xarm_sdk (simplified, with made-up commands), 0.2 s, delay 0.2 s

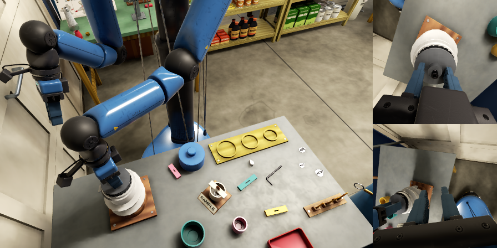R 404 -299 1135, 41 -11 -90, -70 -68 -24, 27. L 533 -124 1028, 0 0 -100, 77 64 0, 40. Base. Camera 779 124 1620, -60 -6 -80, -6 100 -3
right.set_servo_cartesian([404.3, -298.5, 1134.5, -165.3, -20.6, -51.2])
right.set_gripper_position(246)
left.set_servo_cartesian([533.4, -123.5, 1027.9, 180.0, -0.1, 129.7])
left.set_gripper_position(358)
base.move(0.0, 0.0, 0.0)

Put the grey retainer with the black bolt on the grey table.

left.set_servo_cartesian([534.1, -123.9, 1022.8, 180.0, -0.1, 129.7])
left.set_gripper_position(0)
